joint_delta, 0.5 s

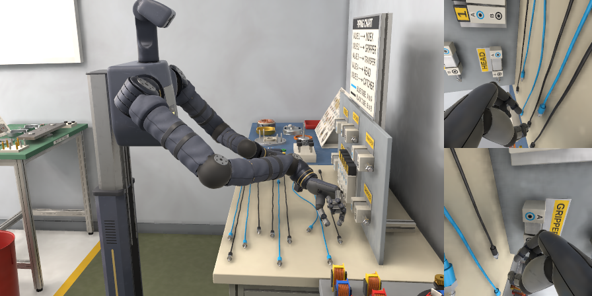R joints 52 27 -71 78 -4 -88 37, 645 -278 62, 5 -76 -64, 100 1 6, 8, tips 15 30 124, 16 63 125, 7 43 74, -10 40 66, -22 39 60. L joints 35 29 -69 108 -19 -111 37, 487 227 55, 3 77 -64, -100 -1 -6, 9, tips 15 -30 124, 15 -64 125, 6 -43 74, -10 -40 66, -22 -39 59. Torso joints 771. Base. Camera 473 -1475 604, -12 96 -26, 99 11 -3

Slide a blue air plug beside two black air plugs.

R498462496410484558515500t500500500i500500500m500500500r500500500l500500500 L491490495469492529517499t501500500i500500500m500500500r500500500l501500499 B500500500
